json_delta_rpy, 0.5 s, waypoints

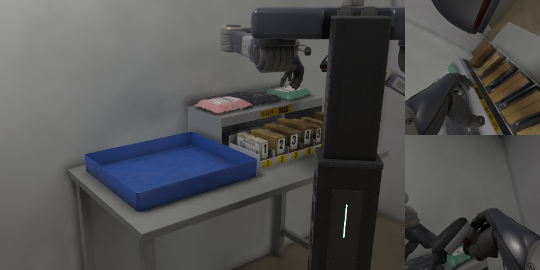R 635 -52 1173, 49 81 -32, 71 -16 69, 37, tips 15 17 124, 20 69 125, 4 70 125, -13 69 122, -28 67 109. L 637 145 1077, -1 35 -93, -73 64 25, 74, tips 15 -3 125, 21 -91 126, 4 -91 125, -13 -91 121, -27 -91 108. Base. Camera -1307 194 1461, 94 16 -30, 16 -99 -1

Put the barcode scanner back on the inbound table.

{"right": {"position": {"x": -53.1, "y": -19.7, "z": -154.1}, "rotation": {"roll": -5.5, "pitch": -9.2, "yaw": -7.3}, "grip": 0.24, "thumb": {"thumb_x": 1.5, "thumb_y": 28.9, "thumb_z": -7.9}, "index": {"index_x": 0.4, "index_y": -15.9, "index_z": -4.8}, "middle": {"middle_x": 0.0, "middle_y": -7.9, "middle_z": -2.4}, "ring": {"ring_x": 0.7, "ring_y": -4.4, "ring_z": -1.0}, "little": {"little_x": 0.0, "little_y": -0.1, "little_z": 0.0}}, "left": {"position": {"x": -0.1, "y": -0.4, "z": 0.0}, "thumb": {"thumb_x": 0.1, "thumb_y": 0.0, "thumb_z": 0.0}, "index": {"index_x": 0.0, "index_y": 0.2, "index_z": 0.0}, "middle": {"middle_x": 0.4, "middle_y": -0.4, "middle_z": -0.2}, "little": {"little_x": -0.2, "little_y": -1.7, "little_z": -0.2}}}
